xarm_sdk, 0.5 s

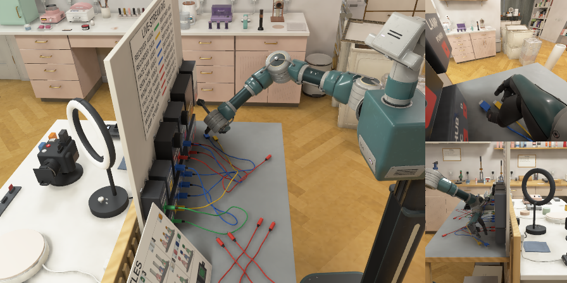R 573 -474 60, 42 -43 -80, -71 -71 1, 24, tips 15 19 124, 15 74 126, 6 44 74, -10 40 66, -21 39 60. Base. Camera 576 896 972, 0 -81 -58, -100 3 -3
arm.set_servo_cartesian([572.7, -474.4, 59.8, 179.6, -36.9, -44.6])
arm.set_gripper_position(216)
arm.move_thumb(15.1, 19.5, 124.4)
arm.move_index(15.1, 74.3, 125.6)
arm.move_middle(6.2, 43.5, 74.3)
arm.move_ring(-10.0, 40.4, 66.2)
arm.move_little(-21.1, 38.8, 59.6)
base.move(0.0, 0.0, 0.0)

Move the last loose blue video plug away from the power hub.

arm.set_servo_cartesian([590.7, -493.2, 11.5, 179.7, -37.1, -46.5])
arm.set_gripper_position(218)
arm.move_thumb(15.3, 19.0, 124.4)
arm.move_index(15.0, 74.3, 125.6)
arm.move_middle(6.1, 43.6, 73.7)
arm.move_ring(-10.0, 40.6, 65.6)
arm.move_little(-20.8, 38.8, 59.6)
base.move(0.1, 0.0, 0.0)
